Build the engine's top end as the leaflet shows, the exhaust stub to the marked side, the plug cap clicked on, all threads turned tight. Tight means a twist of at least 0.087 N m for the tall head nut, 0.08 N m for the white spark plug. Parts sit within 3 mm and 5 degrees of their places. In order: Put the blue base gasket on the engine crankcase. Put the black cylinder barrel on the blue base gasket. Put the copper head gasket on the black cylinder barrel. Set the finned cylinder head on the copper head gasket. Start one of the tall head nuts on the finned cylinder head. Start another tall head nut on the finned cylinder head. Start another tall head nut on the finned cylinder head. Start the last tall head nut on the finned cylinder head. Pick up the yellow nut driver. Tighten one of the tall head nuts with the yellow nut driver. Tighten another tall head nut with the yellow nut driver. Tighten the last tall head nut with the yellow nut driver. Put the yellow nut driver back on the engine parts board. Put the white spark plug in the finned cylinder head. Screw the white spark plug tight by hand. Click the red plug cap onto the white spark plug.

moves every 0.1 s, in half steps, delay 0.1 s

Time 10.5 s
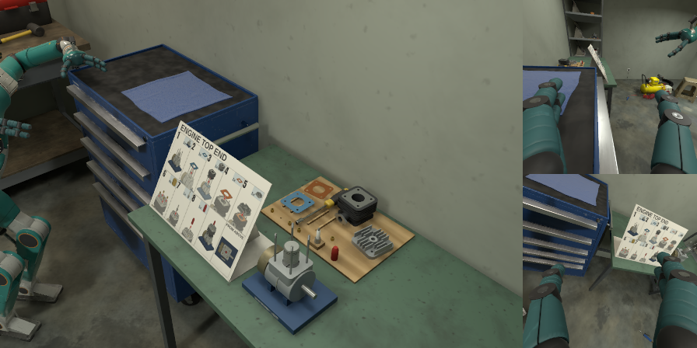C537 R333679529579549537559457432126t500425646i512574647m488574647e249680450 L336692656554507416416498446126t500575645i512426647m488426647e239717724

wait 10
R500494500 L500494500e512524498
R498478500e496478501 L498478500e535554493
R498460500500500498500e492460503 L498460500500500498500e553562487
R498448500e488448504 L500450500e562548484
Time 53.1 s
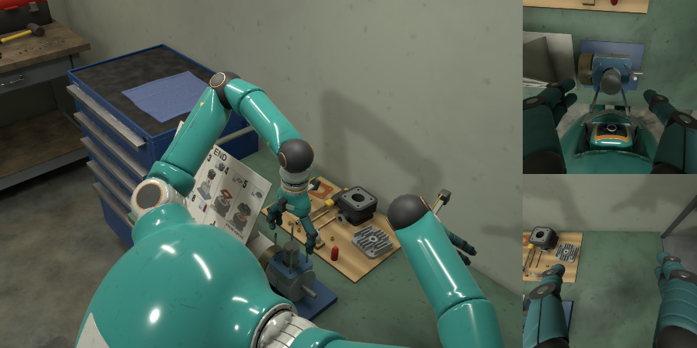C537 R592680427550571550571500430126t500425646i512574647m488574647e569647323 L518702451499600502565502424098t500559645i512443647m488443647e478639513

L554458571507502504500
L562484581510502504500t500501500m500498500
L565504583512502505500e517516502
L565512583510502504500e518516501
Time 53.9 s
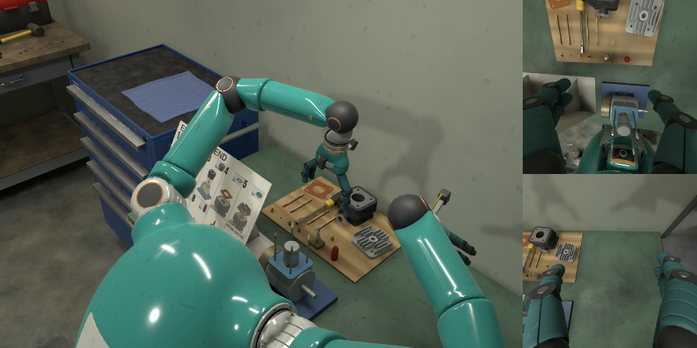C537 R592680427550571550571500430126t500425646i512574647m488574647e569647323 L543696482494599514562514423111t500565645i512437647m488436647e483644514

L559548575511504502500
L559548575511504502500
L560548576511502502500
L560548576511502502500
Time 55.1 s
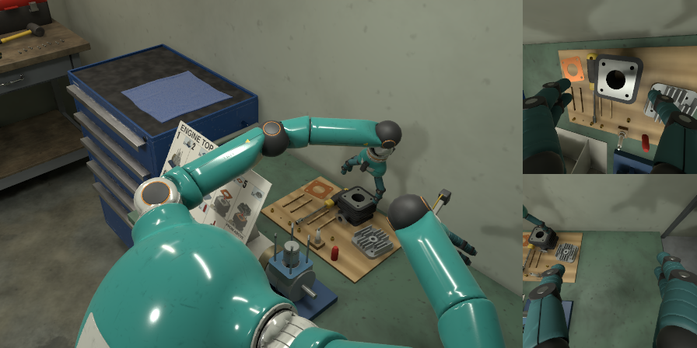C537 R592680427550571550571500430126t500425646i512574647m488574647e569647323 L576725524489595531557531424111t500565645i512437647m488436647e507669503

hold
L503500500
hold
hold
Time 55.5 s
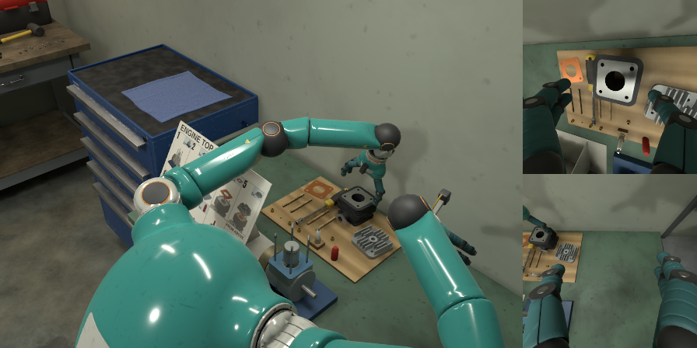C537 R592680427550571550571500430126t500425646i512574647m488574647e569647323 L576726524490594531557531424111t500565645i512437647m488436647e506669503

hold
Le504484493
Re500502500 Le502472486
Le505472483
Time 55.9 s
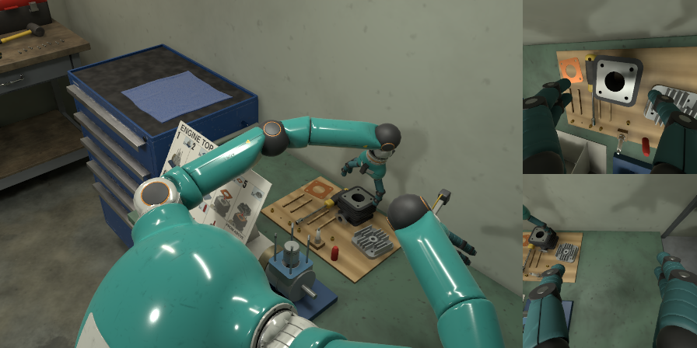C537 R592680427550571550571500430126t500425646i512574647m488574647e569647323 L576726524490594531557532424111t500565645i512437647m488436647e507668502

Re500498500 L501498499500502500500e502474483
Le503472479
Le503474479
L500498500e506482481
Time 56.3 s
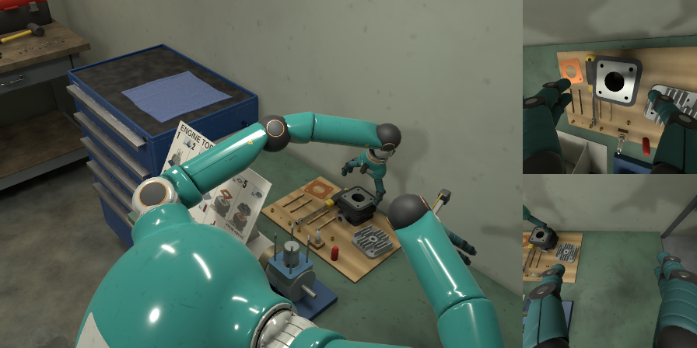C537 R592680427550571550571500430126t500425646i512574647m488574647e569647323 L576726524490594532556532424111t500565645i512437647m488436647e507662499

Le506482478
L501498499e506482476
Le506484476
hold
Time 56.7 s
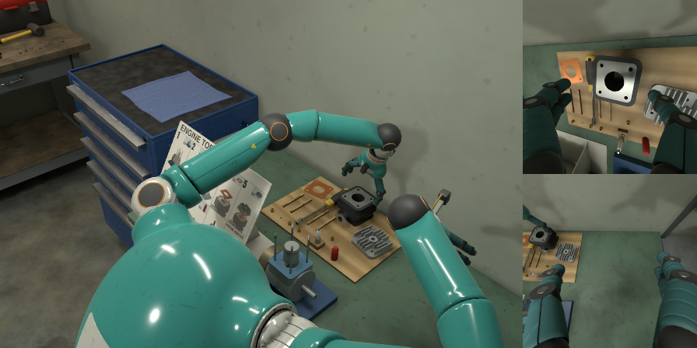C537 R592680427550571550571500430126t500425646i512574647m488574647e569647323 L576726523489594532557532424111t500565645i512437647m488436647e508658494

hold
hold
hold
L499506504
L498516509
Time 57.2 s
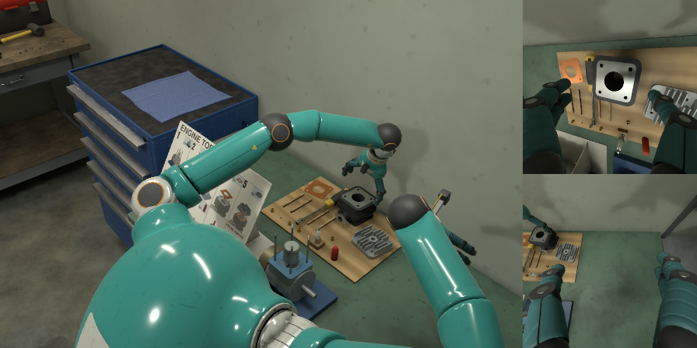C537 R592680427550571550571500430126t500425646i512574647m488574647e569647323 L576726523489594532557532424111t500565645i512437647m488436647e509657492

L498532511500502497500e494512522
L498546511e493522529
L498556509e498532526
L499558504e502538521
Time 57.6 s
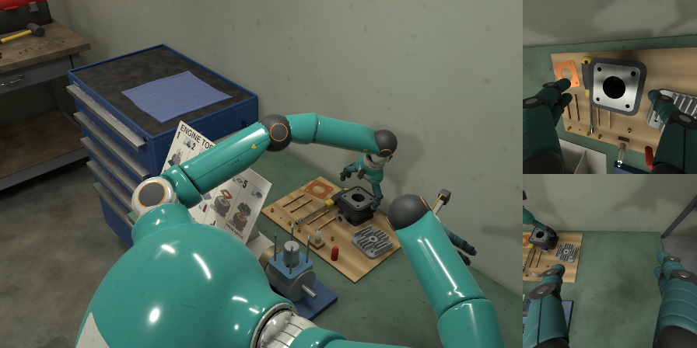C537 R592680427550571550571500430126t500425646i512574647m488574647e569647323 L575734526491594531556531423111t500565645i512437647m488436647e508660496

L500552500e504534517
L500542500
L501524501
L500516500
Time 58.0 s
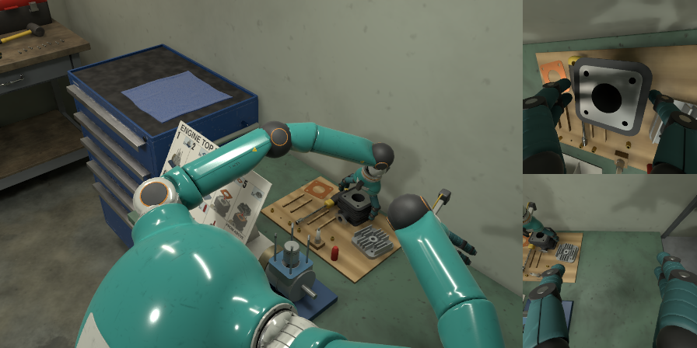C537 R592680427550571550571500430126t500425646i512574647m488574647e569647323 L575744526491595531556531423111t500565645i512437647m488436647e508667499

L500506500
hold
L500500500
hold
Lt500494500i500504500m500504500
Lm500505500
Lt500495500i500504500m500505500
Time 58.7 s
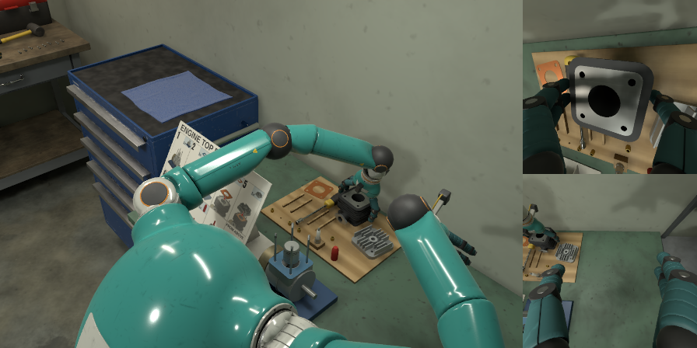C537 R592680427550571550571500430126t500425646i512574647m488574647e569647323 L575745526491595531556531423109t500563645i512438647m488437647e509668499

Li500505500m500505500
Lm500505500
Lt500498500i500505500m500505500
Lt500497500i500500499m500501500
Lt500500501i500501500
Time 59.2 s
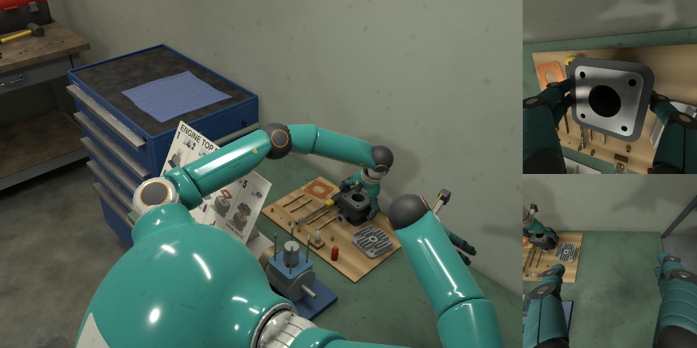C537 R592680427550571550571500430126t500425646i512574647m488574647e569647323 L575745526491595531556531423096t500558645i512444646m488444646e509668499

Lt500490501i500509501m500509501
Lt500478501i500519501m500519501
Lt500469498i500525500m500526500
hold
Lt500468497i500525499m500526499
Lt500469497
hold
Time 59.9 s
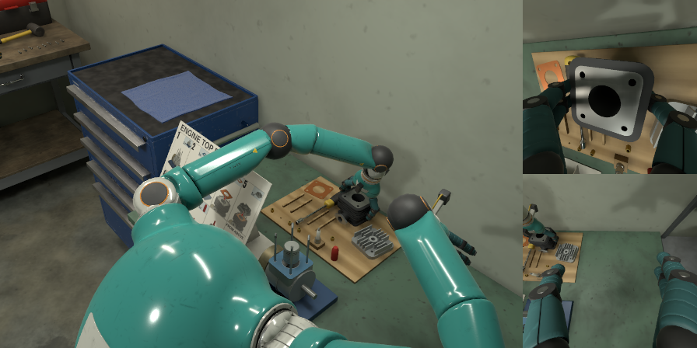C537 R592680427550571550571500430126t500425646i512574647m488574647e569647323 L575745526491595531556531423092t500555646i512446647m488446647e509668499

hold
L500494500
L500486500
L501464499
L500438497
L495404493
L489384482i500523499m500523499
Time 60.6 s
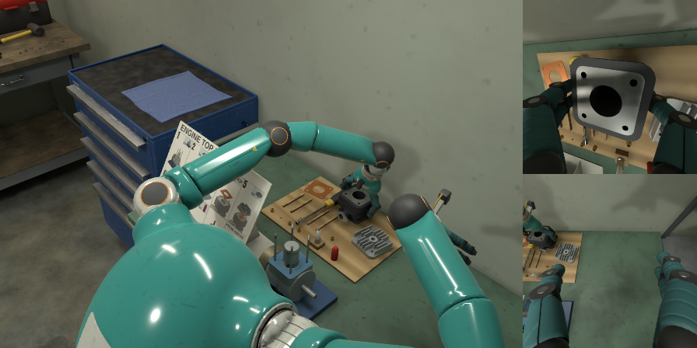C537 R593680427550571550571500430126t500425646i512574647m488574647e569647323 L575740526491595531556531423092t500557646i512448647m488448647e508665499

L477386463500498500500
L459406444
L447426428500498500500
L442434421500496500500
